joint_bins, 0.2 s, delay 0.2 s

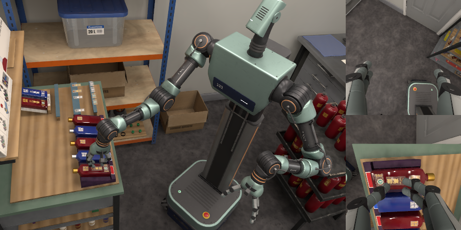R joints 42 3 54 -5 -83 29, 680 -297 117, 23 -14 -96, 83 -49 27, 25, tips 0 -37 146, 12 6 146, -12 4 146. L joints -11 41 137 32 -92 119, 421 310 212, 43 0 -90, 0 -100 0, 126, tips 0 75 145, 12 -74 147, -12 -74 147. Torso joints 785. Base. Camera 1157 427 1331, -58 -41 -71, -67 73 13

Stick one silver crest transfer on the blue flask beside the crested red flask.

115 137 158 135 113 123 60 128 139 127 128 141 129 128 143 128 128 128 129 128 128 128 255 128 128 128 128 128 128 128 128 128 128 128 128 128
